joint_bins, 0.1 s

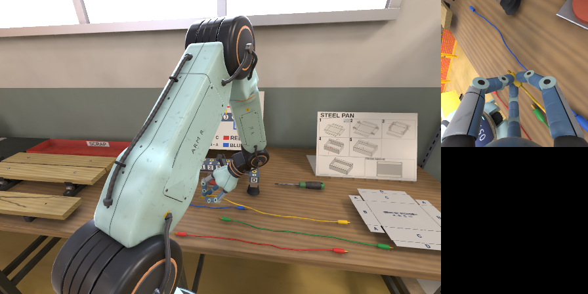R joints 23 39 113 50 56 23, 412 -13 73, 0 66 -75, 6 -75 -66, 8, tips 0 -9 144, 12 4 145, -13 6 145. Torso joints 316. Base. Camera -146 -159 578, 87 14 -47, 14 -99 -3

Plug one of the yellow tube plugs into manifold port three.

123 122 128 121 120 133 0 128 128 128 128 128 128 128 128 128 128 128 128 128
